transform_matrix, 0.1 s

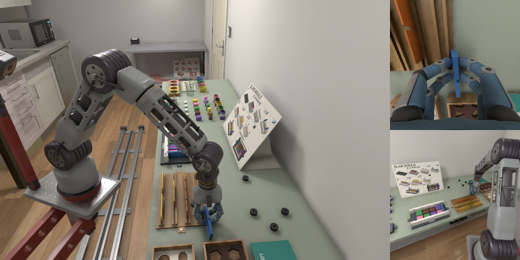R 315 -566 34, 1 0 -100, 43 -90 0, 10, tips 18 -13 147, 18 13 147, -18 15 147, -18 -12 147. Base. Camera -228 -739 708, 80 32 -50, 36 -93 -1
matrix: 0.901 0.434 0.013 0.315 0.434 -0.901 0.001 -0.566 0.012 0.005 -1.000 0.034; gripper: 0.010; thumb: 0.018 -0.013 0.147; index: 0.018 0.013 0.147; middle: -0.018 0.015 0.147; ring: -0.018 -0.012 0.147
base: 0.000 0.000 0.000

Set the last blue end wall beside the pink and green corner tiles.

matrix: 0.901 0.435 0.013 0.315 0.435 -0.901 0.001 -0.568 0.012 0.005 -1.000 0.034; gripper: 0.000; thumb: 0.018 -0.011 0.147; index: 0.018 0.008 0.147; middle: -0.018 0.009 0.147; ring: -0.018 -0.007 0.147
